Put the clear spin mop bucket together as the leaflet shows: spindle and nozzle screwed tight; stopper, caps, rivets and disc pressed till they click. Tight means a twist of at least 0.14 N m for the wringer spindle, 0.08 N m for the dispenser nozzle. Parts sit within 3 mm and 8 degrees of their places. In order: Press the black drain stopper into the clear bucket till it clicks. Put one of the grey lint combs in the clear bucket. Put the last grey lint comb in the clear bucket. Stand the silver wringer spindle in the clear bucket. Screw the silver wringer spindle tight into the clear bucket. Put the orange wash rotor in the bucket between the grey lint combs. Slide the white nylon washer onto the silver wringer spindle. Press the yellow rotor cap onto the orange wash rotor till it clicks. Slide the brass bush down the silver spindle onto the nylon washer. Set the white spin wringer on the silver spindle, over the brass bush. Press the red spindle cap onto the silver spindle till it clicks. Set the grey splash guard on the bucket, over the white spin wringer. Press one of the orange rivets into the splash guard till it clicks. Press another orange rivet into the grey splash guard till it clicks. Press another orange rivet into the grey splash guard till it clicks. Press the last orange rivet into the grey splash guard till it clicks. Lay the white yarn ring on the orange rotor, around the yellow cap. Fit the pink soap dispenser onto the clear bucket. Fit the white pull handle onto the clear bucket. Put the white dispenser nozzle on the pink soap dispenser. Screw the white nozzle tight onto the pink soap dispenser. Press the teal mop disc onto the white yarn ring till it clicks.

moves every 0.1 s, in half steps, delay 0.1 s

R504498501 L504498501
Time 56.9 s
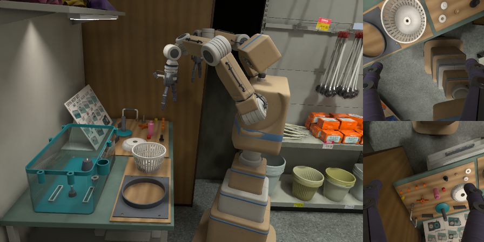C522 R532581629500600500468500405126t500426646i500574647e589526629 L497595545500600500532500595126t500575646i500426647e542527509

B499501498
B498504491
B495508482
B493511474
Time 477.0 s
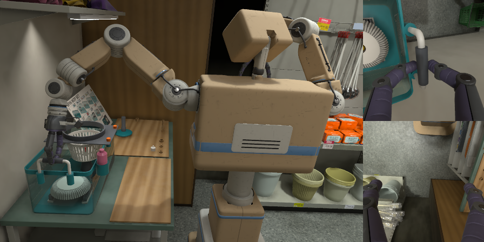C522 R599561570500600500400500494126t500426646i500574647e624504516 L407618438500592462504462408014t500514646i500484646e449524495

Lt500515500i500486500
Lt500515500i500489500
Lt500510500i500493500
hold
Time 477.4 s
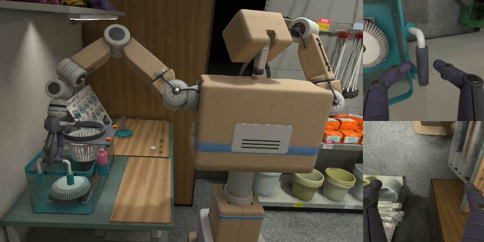C522 R599561570500600500400500493126t500426646i500574647e624504516 L407618438500592462504462408032t500524646i500475646e449524495

hold
L504494498
L504470501
L509446505501502498500
L531452531503510500500
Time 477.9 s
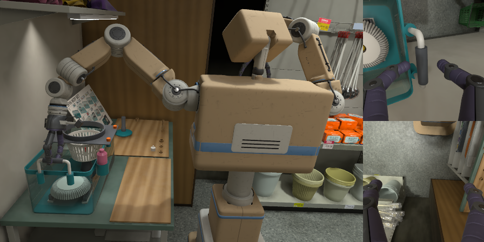C522 R599561570500600500400500494126t500426646i500574647e624504516 L408616439500592462504462408042t500530646i500471646e450523495

L556474561506518499500
L572490580507522498500
L573496581507524498500
L574498584508524499500
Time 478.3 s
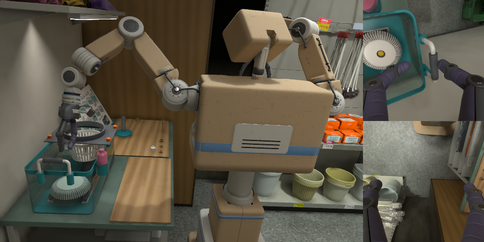C522 R599561570500600500400500494126t500426646i500574647e624504516 L417610450496593465494464407042t500530646i500471646e462516505

L573498581508524496500
L573498581508524496500
L575498585508524496500e588484531
L575498585509524495500
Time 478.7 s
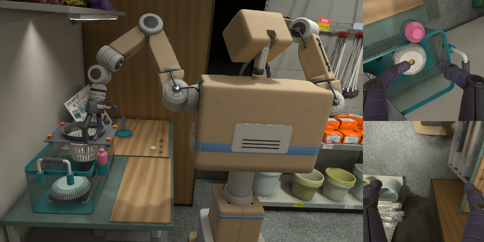C522 R599561570500600500400500493126t500426646i500574647e624504516 L432610468491595471476469408042t500530646i500471646e479513516

L574500584509524495500
L569504586507524495500
L565508587507524495500
L563514588508524494500
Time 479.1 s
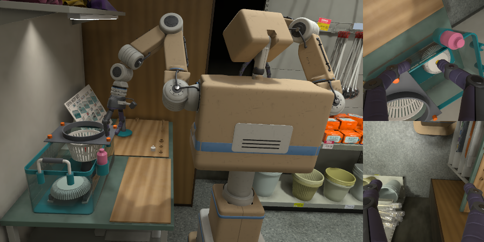C522 R599561570500600500400500494126t500426646i500574647e624504516 L447611487488597477459474412042t500530646i500471646e499511522

L560520588508524494500e562514510
L554526591508524494500e554518510
L549530592509524495500e543524514
L545536594509524495500e527522514
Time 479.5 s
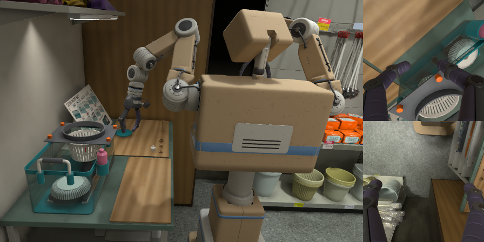C522 R599561570500600500400500494126t500426646i500574647e624504516 L457615504488598482446479419042t500530646i500471646e514515525

L542540591508524494500e510516513
L536546594508524494500e500524518
L530550592508524494500e497534526
L526556591508524494500e491546534
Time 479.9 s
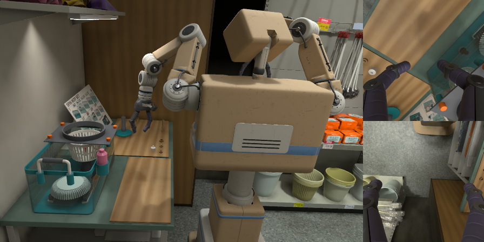C522 R599561570500600500400500494126t500426646i500574647e624504516 L467625526490599489430485430042t500530646i500471646e518520528

L522558590508524494500e492556538
L519560588508524494500
L519562588506524492500
L517560586506524492500
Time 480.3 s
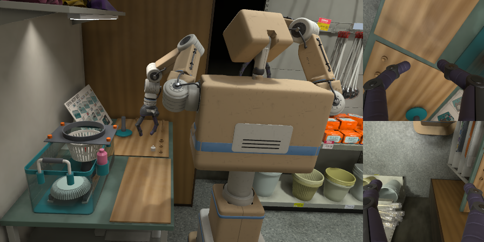C522 R599561570500600500400500494126t500426646i500574647e624504516 L472638546493600494418491444042t500530646i500471646e517531536

L517562589506526492500
L514562590507524495500e474574528
L514560587507522495500e481588526
L512554567507518495500e482582519
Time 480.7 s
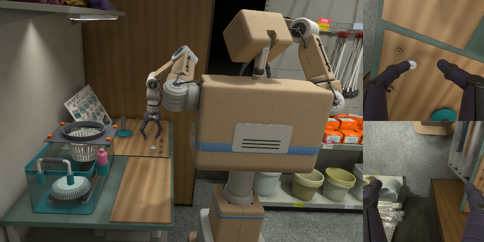C522 R599561570500600500400500494126t500426646i500574647e624504515 L475650562497600497410496457042t500530646i500471646e512544542

L509548546504514495500e483568514
L502528523e488544508
L501508506503502500500e493518502
hold
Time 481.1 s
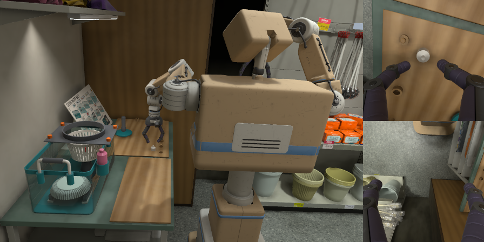C522 R599561570500600500400500493126t500426646i500574647e624504515 L477662576500600499405500468042t500530646i500471646e509558544

hold
hold
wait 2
L500496497
hold
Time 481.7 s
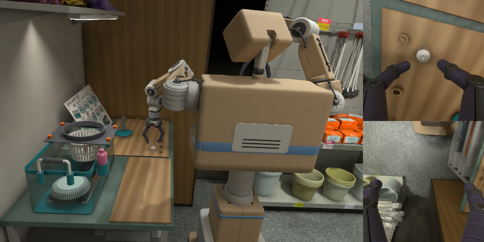C522 R599561570500600500400500494126t500426646i500574647e624504516 L477662576500600500405500468042t500530646i500471646e509558545

hold
L501496498
hold
L503504497
L505520497
L505534497502502501500
L504538498e497540503
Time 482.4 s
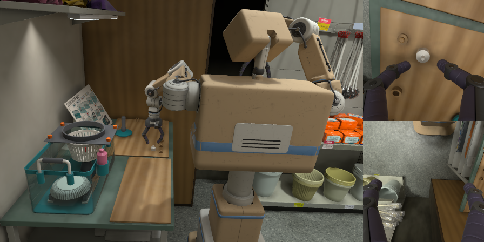C522 R599561570500600500400500493126t500426646i500574647e624504516 L477664576500600500405500468042t500530646i500471646e508560545

L503530497e499540502
L503518497
L503508497
L503502497
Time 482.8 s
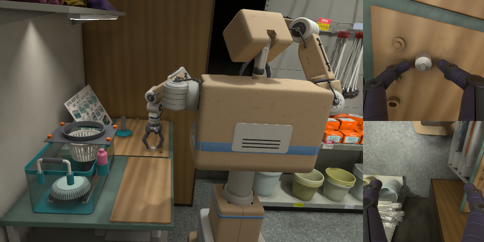C522 R599561570500600500400500493126t500426646i500574647e624504516 L477671576500600500405500469042t500530646i500471646e508566545

L501498498
hold
hold
Lt500495500i500504500
hold
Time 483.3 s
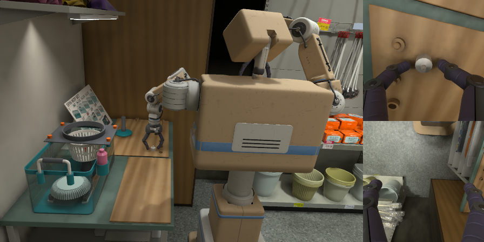C522 R599561570500600500400500494126t500426646i500574647e624504516 L477672576500600500405500469042t500530646i500471646e508567545

Lt500495500
Lt500495500i500504500
Lt500495500i500504500
Lt500495500
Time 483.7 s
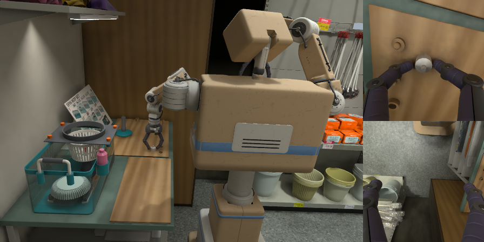C522 R599561570500600500400500493126t500426646i500574647e624504516 L477672576500600500405500469030t500523646i500476646e508567545

Lt500495500i500504500
Lt500495500i500504500
Lt500496499i500506499
Lt500485493i500522491
Lt500475487i500536481
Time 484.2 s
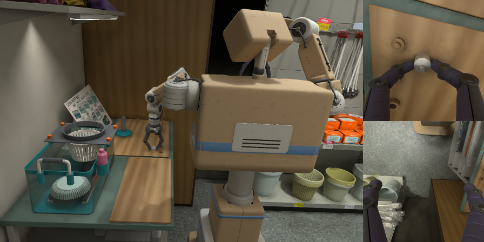C522 R599561570500600500400500493126t500426646i500574647e624504516 L477672576500600500405500469024t500519646i500478647e508567545

Lt500473485i500540477
L500486490500494500500t500473486i500541477
L495468475500484500500
L487452456500472500500
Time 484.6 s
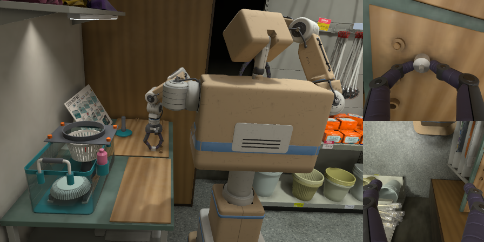C522 R599561570500600500400500493126t500426646i500574647e624504516 L477671575500600500405500468020t500516645i500480646e509566545

L481446432500456500500
L475444414500444500500
L474446409498442499500
L471444406497438500500
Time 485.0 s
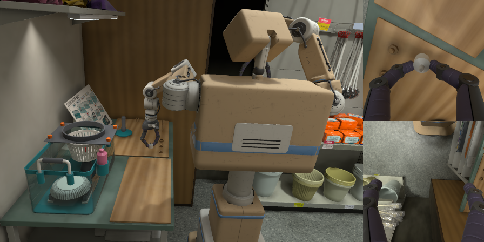C522 R599561570500600500400500493126t500426646i500574647e624504516 L473661563500600501419500442020t500516645i500480646e512556544

L471444406497438500500
L472446407498440499500
L471444406498440499500
L470446408497440500500
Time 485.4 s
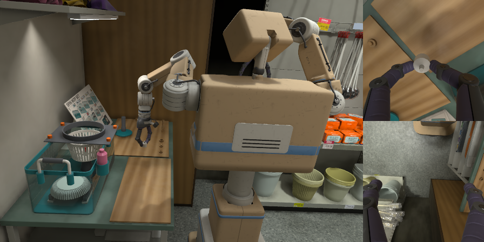C522 R599561570500600500400500493126t500426646i500574647e624504516 L467650543500600501452501412020t500516645i500480646e509545542

L471444406497438500500
L473446410498440499500
L472446407498440499500
L471446409499440502500e450450469
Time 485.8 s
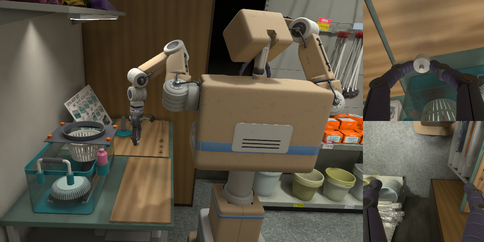C522 R599561570500600500400500493126t500426646i500574647e624504516 L461639524500600501494501400020t500516645i500480646e501535539

L471444406499438502500e448448462
L471444406498440499500e448452460
L471446406498440499500e450456457
L471446406497440500500e457456452
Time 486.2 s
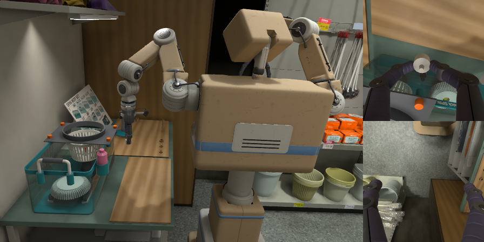C522 R599561570500600500400500494126t500426646i500574647e624504516 L455628505500600501537501407020t500516645i500480646e489524530

L471446406497440500500
L471446406497438500500
L472448407497440500500
L471448406497440500500
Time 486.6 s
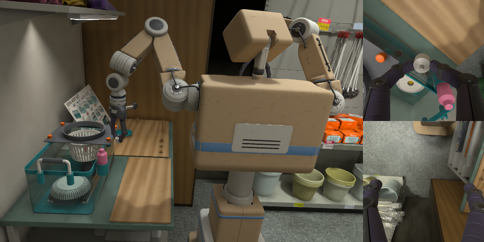C522 R599561570500600500400500494126t500426646i500574647e624504516 L449617486500600501574501432020t500516645i500480646e480515519

L471450406498442499500
L473466416498450499500
L481490438499462502500e466494459
L489506460499476502500e475500474
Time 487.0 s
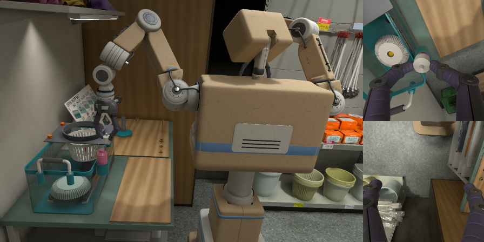C522 R599561570500600500400500494126t500426646i500574647e624504516 L443608467500600500595500468020t500516645i500480646e472510506

hold
L501498496497498500500
hold
hold
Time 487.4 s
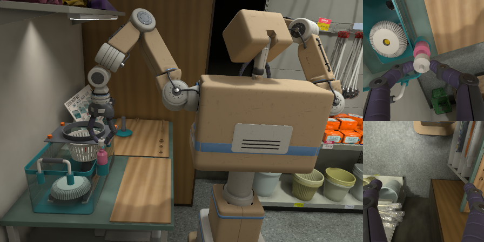C522 R599561570500600500400500493126t500426646i500574647e624504516 L441609462500600500598500478020t500516645i500480646e469510503

L503500497502500501500
L501504496
L501508496500500503500t500474487i500541476
L501508496500500503500
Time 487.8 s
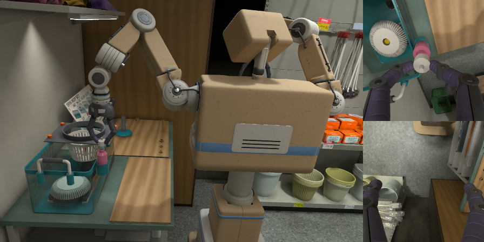C522 R599561570500600500400500494126t500426646i500574647e624504516 L441609462500600500598500479020t500516645i500480646e468510502

L501508496
L501508496502500501500
L503508497
L503508497
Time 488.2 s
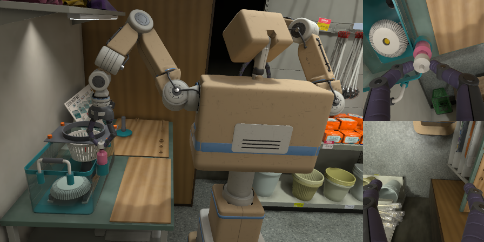C522 R599561570500600500400500493126t500426646i500574647e624504516 L441612462498600500598502479020t500516645i500480646e466511502

L501510498
L501510498
L503508497
L504508498
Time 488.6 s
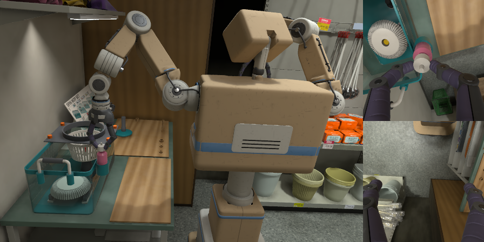C522 R599561570500600500400500494126t500426646i500574647e624504516 L441615462498600500598502479020t500516645i500480646e464512501

L503498497
hold
L501498498
hold
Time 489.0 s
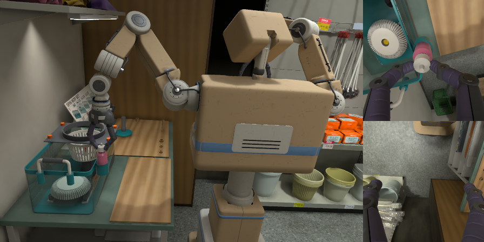C522 R599561570500600500400500494126t500426646i500574647e624504516 L441615462498600500598502478020t500516645i500480646e464512501

hold
hold
hold
L503498497502528501500
L501500496499574502500
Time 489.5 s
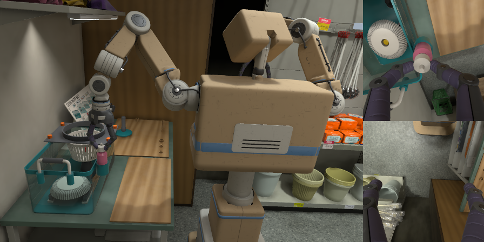C522 R599561570500600500400500494126t500426646i500574647e624504516 L441615462498600500598502479020t500516645i500480645e464512501

L500502497499604502500
L497502497497614500500
L497502497497614500500
L498502499497614500500
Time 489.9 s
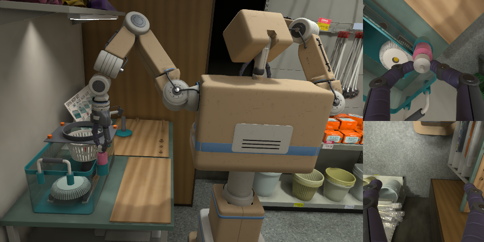C522 R599561570500600500400500494126t500426646i500574647e624504516 L440615462498600501564502423020t500516645i500480645e463513501

L498502499499614502500
L497502500499616502500
L499502502497614500500
L502502501496614502500
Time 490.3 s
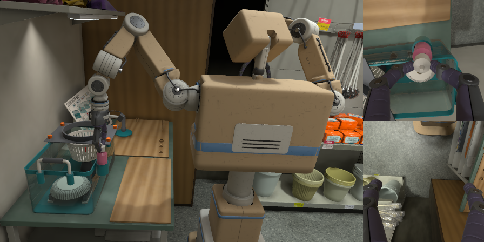C522 R599561570500600500400500494126t500426646i500574647e624504516 L440615462498600501487501401020t500516645i500480645e462514502

L502502501497614503500
L502502501499616502500
L502502501497616500500
L502502501496616502500
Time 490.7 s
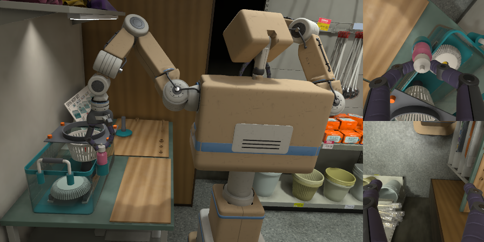C522 R599561570500600500400500494126t500426646i500574647e624504516 L440615463497600501424499435020t500516645i500480645e462515503

L503502503496616502500
L503502503499614502500
L504502501499614502500
L506502499499616502500
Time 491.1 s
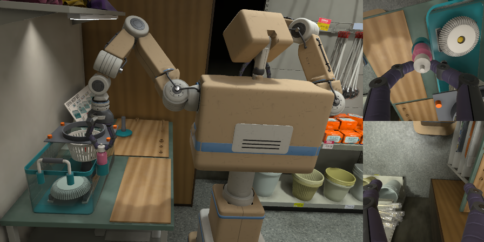C522 R599561570500600500400500494126t500426646i500574647e624504516 L440616463498600500401498512020t500516645i500480645e462516505

L506502499497616500500
L504502498497616500500
L505502497499616502500
L505504497499616502500
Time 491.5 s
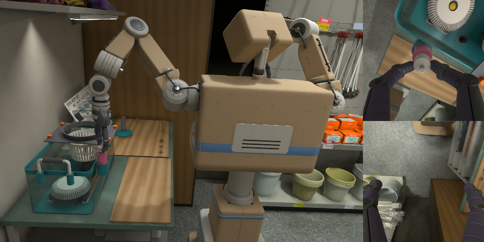C522 R599561570500600500400500494126t500426646i500574647e624504516 L440616463498600500451499587020t500516645i500480645e462517506

L505504497499612502500
L505502497497616500500
L505502497497602500500
L504502495500582500500
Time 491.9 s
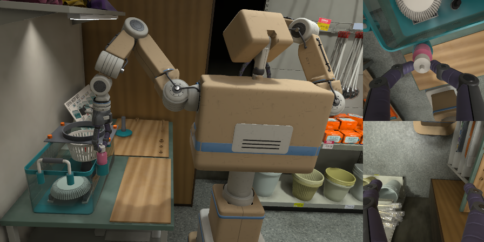C522 R599561570500600500400500494126t500426646i500574647e624504516 L441616463498600500532501595020t500516645i500480645e461518506

L504502495500554500500
hold
hold
L503498497t500475487i500539478
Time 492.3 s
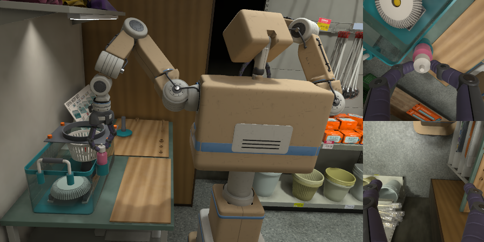C522 R599561570500600500400500494126t500426646i500574647e624504516 L441616463498600501567501574020t500516645i500480645e461518506

L503498497500500500500t500487495i500520492
L501498498t500501500i500500501
Lt500502500i500498500
Lt500504500i500496500
Lt500507500i500495500
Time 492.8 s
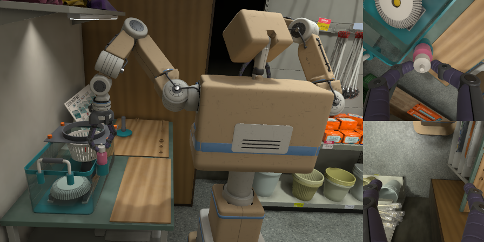C522 R599561570500600500400500494126t500426646i500574647e624504516 L441616463498600500568501574024t500519645i500478646e461518506

Lt500508500i500494500
Lt500505501i500497501
Li500500501
L503498497500472500500
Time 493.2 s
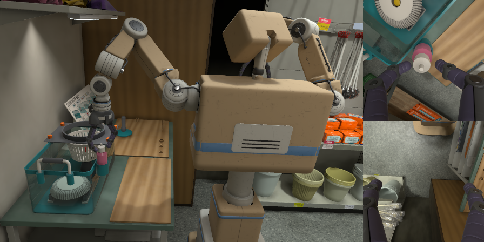C522 R599561570500600500400500494126t500426646i500574647e624504516 L441616463498600500567501574038t500527646i500473646e461518506

L501500498500430500500
L501498498500400500500
L500496497500392500500
L500494497500390500500
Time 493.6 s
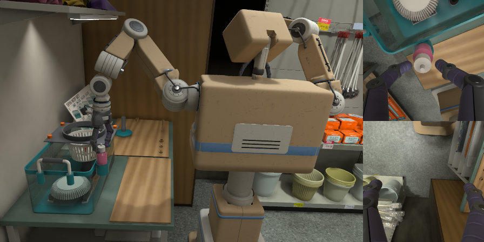C522 R599561570500600500400500494126t500426646i500574647e624504516 L441616463498600499521501598036t500527646i500474647e461519507

L500494497500390500500
L500494497500390500500e506496499
L500494497500390500500
L500494500502390501500
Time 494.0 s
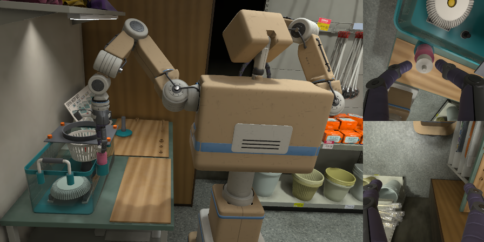C522 R599561570500600500400500494126t500426646i500574647e624504516 L440615463500600498445501583036t500527646i500474647e462519507

L501494498502390501500
L501496498500390500500
L503496497500392500500
L503498497500390500500
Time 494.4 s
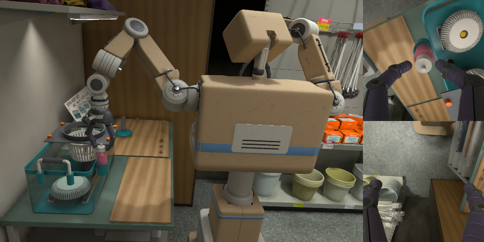C522 R599561570500600500400500494126t500426646i500574647e624504516 L440615463501600499402501518036t500527646i500474647e462518507

L503498497500392500500e501494493
L501498498500392500500
L501496498502390501500
L504496498502390501500
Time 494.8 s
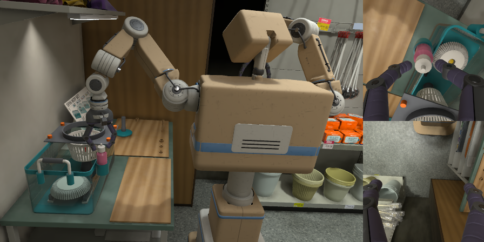C522 R599561570500600500400500494126t500426646i500574647e624504516 L440615463501600499418501442036t500527646i500474647e462517505

L504498498500390500500
L501498498500392500500
L501496498499390502500
L503496497499390502500
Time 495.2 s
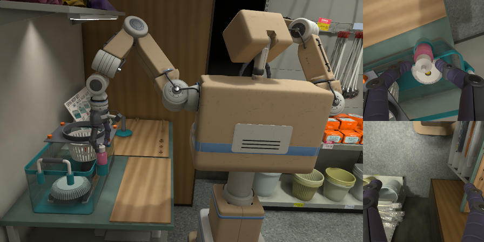C522 R599561570500600500400500494126t500426646i500574647e624504516 L440615463501600500485500401036t500527646i500474647e462516505

L503498497500392500500e502492494
L503498497500390500500
L503496497500390500500
L503496500500390500500
